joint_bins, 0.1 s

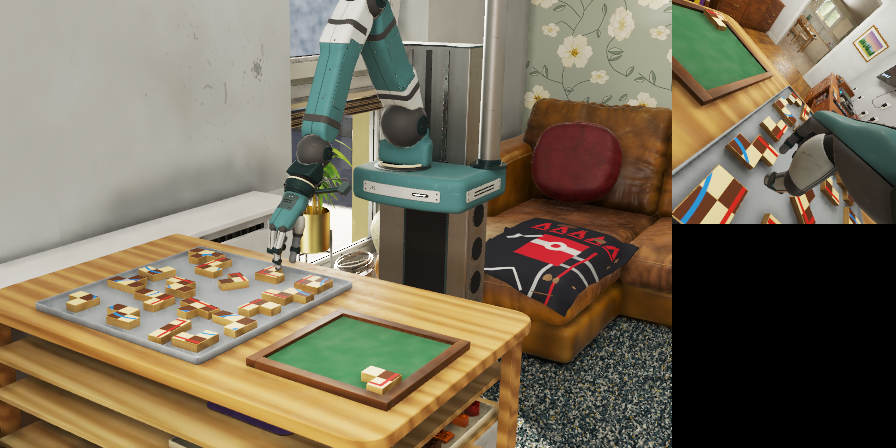R joints 1 25 132 -14 -6, 525 3 80, 1 -6 -100, 100 6 1, 21, tips 15 22 125, 15 72 126, 6 43 75. Torso joints 561. Base. Camera 1786 1024 610, -79 -56 -27, -58 82 0

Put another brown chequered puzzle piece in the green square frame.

136 129 136 119 120 55 128 128 128 128 128 128 128 128 128 128 128 128 128
